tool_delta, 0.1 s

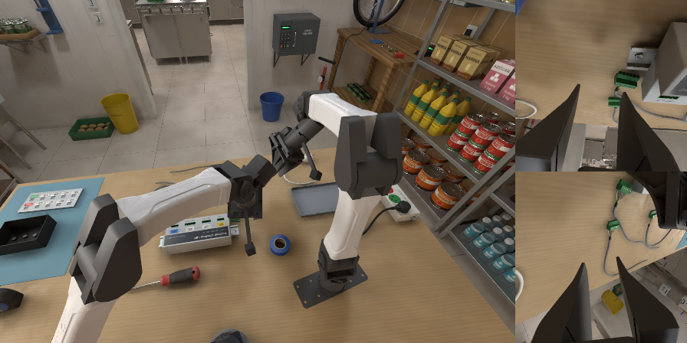R 62 507 502, -60 80 -1, -70 -53 -48, 33. L -35 593 398, 0 87 49, -100 -1 1, 45. Camera 648, 0 70 71, 100 0 0

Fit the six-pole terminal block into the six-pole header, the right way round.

R500500500500500500499 L500500500500500502497
